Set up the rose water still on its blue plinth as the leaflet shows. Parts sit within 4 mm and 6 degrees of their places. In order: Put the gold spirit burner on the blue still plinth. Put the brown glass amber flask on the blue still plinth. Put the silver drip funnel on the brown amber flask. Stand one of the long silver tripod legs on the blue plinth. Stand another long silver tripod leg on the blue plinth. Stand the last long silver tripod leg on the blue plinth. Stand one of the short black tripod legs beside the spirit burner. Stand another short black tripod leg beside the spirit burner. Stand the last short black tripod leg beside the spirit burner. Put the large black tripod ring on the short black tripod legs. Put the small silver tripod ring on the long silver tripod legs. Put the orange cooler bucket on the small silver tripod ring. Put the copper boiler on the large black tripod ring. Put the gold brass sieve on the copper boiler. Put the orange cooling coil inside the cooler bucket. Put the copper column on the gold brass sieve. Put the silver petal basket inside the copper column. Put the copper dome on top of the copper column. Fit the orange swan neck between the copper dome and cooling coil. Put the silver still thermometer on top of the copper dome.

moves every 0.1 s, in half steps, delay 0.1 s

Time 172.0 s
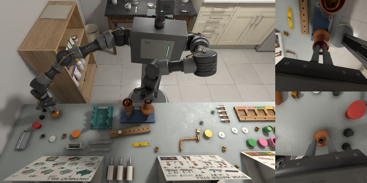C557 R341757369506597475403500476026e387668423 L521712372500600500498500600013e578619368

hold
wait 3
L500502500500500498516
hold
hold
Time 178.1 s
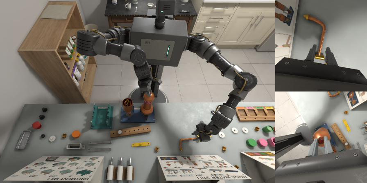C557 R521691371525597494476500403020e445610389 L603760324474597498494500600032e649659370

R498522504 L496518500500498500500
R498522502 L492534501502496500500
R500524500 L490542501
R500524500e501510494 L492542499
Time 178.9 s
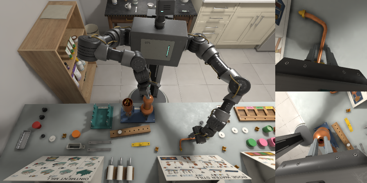C557 R521700372525597494476500403020e445615386 L601770324474597499493499600032e645666369

hold
R500502500500500500500 L500498500498500500468
hold
L500500500500500500500
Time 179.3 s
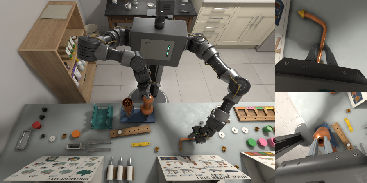C557 R521700372525597494476500403020e445615386 L601771324474597498493500600032e645667369

hold
hold
hold
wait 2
R500502500500500500517
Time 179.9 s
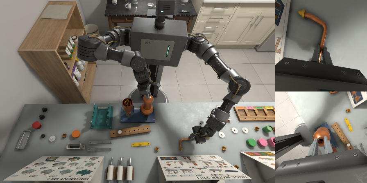C557 R521700372525597494476500403020e445615386 L601771324474597498493500600011e645667369

hold
hold
hold
R500486500 L498488500
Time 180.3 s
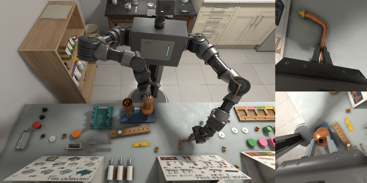C557 R521700372525597494476500403037e445615386 L601771324474597498493500600011e645667369

R498464500 L496466501504500500500
R480458485502504502500 L483440508508500501500
R448472463503512506500 L465422520512500500500e491450491
R424500444505514509500e470496512 L455420525518500500500e477446487
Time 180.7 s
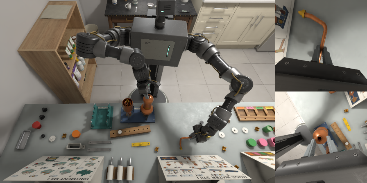C557 R518694370524597494474500403037e443612388 L599763325473596501493496600011e645663368

R415526435505514509500 L452428526528500502500
R417550437503512508503 L452438528536500503500
R425566440503512508500 L450438530540500501500
R432572445503512508500 L446432531540500501500
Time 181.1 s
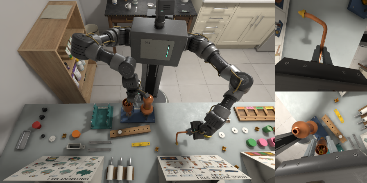C557 R502700357518598495465502407040e437615389 L589748331473594521492477597011e639654365

R434578451503514508500 L441428535538500501500
R437584456503514508500 L435424538538500503500
R443590459503514510500e505550478 L431420540540498503500
R447594459503514510500e511552477 L429420539540498503500
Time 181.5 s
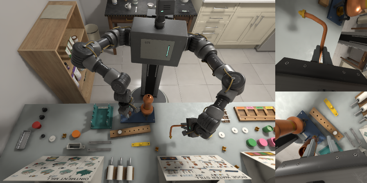C557 R490714348512599497457502410040e434625385 L579735337472586542493454589011e624648360

R450594462503514508503e511558477 L431424538538500503500e404462492
R452596464503514508500e513564477 L429428539538500503500e402462498
R454598466503516510500e519566476 L429430539538500501500e409464503
R457594470501514510500e523568479 L429432539538500501500
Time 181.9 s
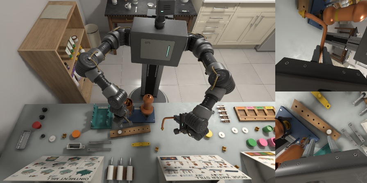C557 R478737339505600499447502415043e437637380 L562718345470569566493430571011e605641358

R467588474501510506500e518562484 L427434539538500503500e431482507
R476574481500506504500 L420436542538498503500e453492506
R487552488 L418438544536498503500e471500502
R497530496e502530498 L412438545536498503500e484510500
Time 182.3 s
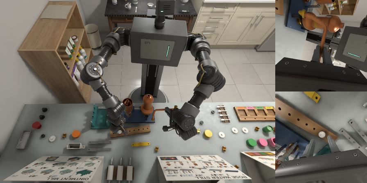C557 R471752334501600501441501419043e441650377 L548706352470552580493415552011e591637360

Re498518500 L410444545538498503500e486526498
R500502500 L410450545540498503500e488542497
R500500498500500500500 L412456543540498505500e489556493
L419462536538498505500e487562494
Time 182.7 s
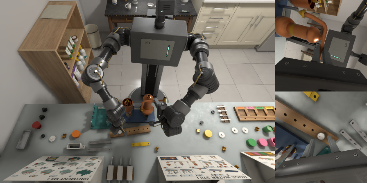C557 R471756333500600500441500419043e441654377 L528693363469526592494403525011e586641359

L428468531538498503500e482568496
L434476528534498502500e482568500
L438484528528498502500e475560503
L449496522520496502500e477550505
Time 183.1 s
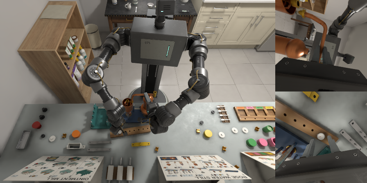C557 R471756333500600500441500419043e441654377 L513687370469502595495400501011e582654359

L464510516514496502500
L481514508
L494508503
hold
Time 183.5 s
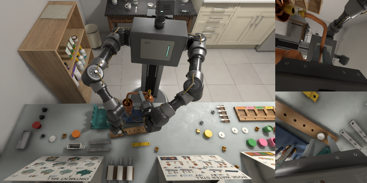C557 R471756333500600500441500419043e441654377 L506689372467494594496400492011e578662360

hold
hold
hold
R502514500 L500510500
R504528500 L500518502502500500500
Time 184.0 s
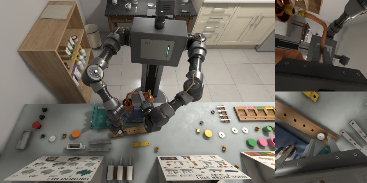C557 R471757333500600500441500419043e441654377 L506689372467494594496400492011e577662360

R502534498 L500520502
R500532498 L500518500
R500526500 L500518500
R500520502 L500516502
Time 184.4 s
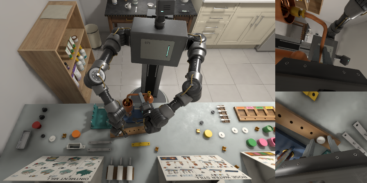C557 R471763333500600500441500419043e443659376 L506693372467493594496400491011e577664360

R500512502
R500504500
L500502500
R500498500500500500460
R500500500500500500460
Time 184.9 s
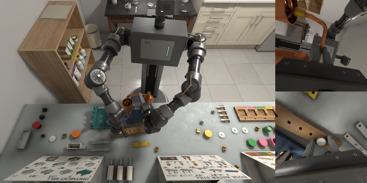C557 R471765333500600500441500419043e443661376 L506694373467493594496400491011e576665360

R500500500500500500460
R500500500500500500461
hold
hold
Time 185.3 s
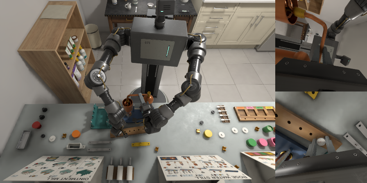C557 R471765333500600500441500419028e443661376 L506694373467493594496400491011e576665360

hold
hold
hold
hold
L500502500500500502518
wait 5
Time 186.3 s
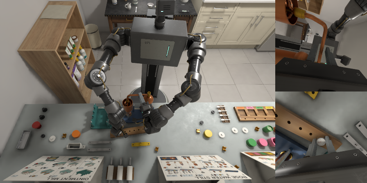C557 R471765333500600500441500419028e443661376 L506695373467493594496400491029e576666360

R500492500 L505500489
R500478500 L512502467e498504502
R502460502 L518496450491498495500e506488497
R507446505 L523486442479494487500e517462492
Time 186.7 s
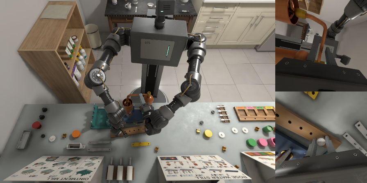C557 R471764333500600500441500419028e443660376 L507695370467493594497400491029e576666361

R515430512500502500500 L529480443470492482500e525440491
R524414519 L535482450468492480500e523432495
R531404526500504500500 L538490456468492480500
R537402529502504500500e503430508 L539496463466492480500
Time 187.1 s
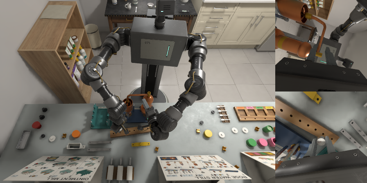C557 R474750335500600499440500420028e440650377 L513692358463514592485402509029e580656359

R539402529502506500500e505430511 L542504469466492480500
R542404532e509434511 L548508474466492480500
R544404534502504500500e508438513 L551512480466492480500
R544406536502504500500e512440514 L553514482466492480500
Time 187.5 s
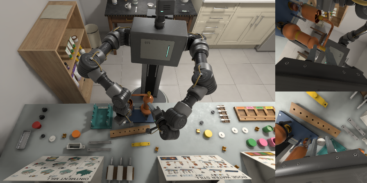C557 R481732340500600499438499422028e440635379 L520692352462537585472408527029e586642359

R544408536502504500500e518436516 L554518485468492480500
R546408536500504500500e528422522 L556520485466494480500
R550412538500504500500e531422524 L558520485467494478500
R553414541502504500500e529432524 L560518485467492478500
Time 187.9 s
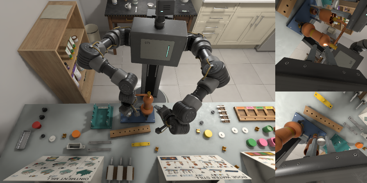C557 R491710348500600500436500424028e444621383 L533696348465563569456424548029e595629362

R557418543502504498500e535434527 L558518485466492480500
R561422546e540430531 L559518483466492480500
R564426550500504500500 L559518483467492478500e536466517
R568434553500504500500 L559516483468492480500e539478513
